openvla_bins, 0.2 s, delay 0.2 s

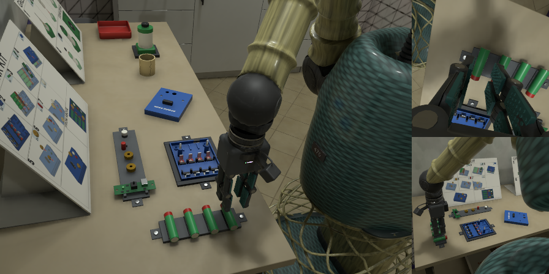R 55 118 705, -10 77 63, -94 14 -32, 27. Camera 609, 9 -78 -62

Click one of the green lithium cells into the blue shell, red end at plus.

128 128 128 128 128 128 62
